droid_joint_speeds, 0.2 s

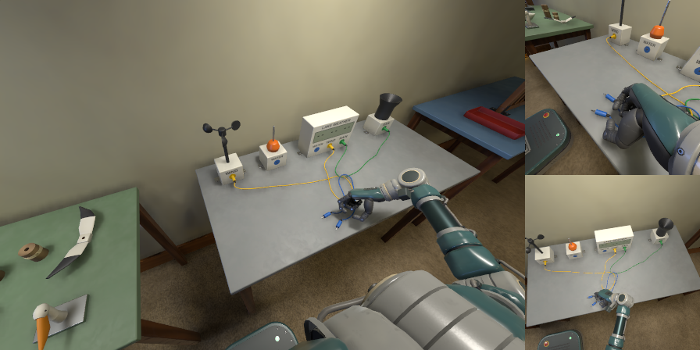R joints -22 53 30 78 103 -86 -47, 318 -458 39, -24 47 -85, 89 45 0, 9, tips 18 30 106, 18 65 108, 6 43 74, -10 40 66, -21 39 60. Torso joints 727. Base. Head -24 48. Camera 123 -38 647, 61 -27 -74, -41 -91 0

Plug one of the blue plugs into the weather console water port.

[0.05, -0.14, -0.18, 0.10, -0.12, 0.14, 0.00, 0.92, 0.000, 0.000, 0.000, 0.000, 0.000, 0.000, 0.000, 0.000, 0.000, -0.005, 0.000, 0.003, -0.001, 0.000, -0.005, 0.000, 0.000, 0.000, 0.00, 0.00, 0.00]
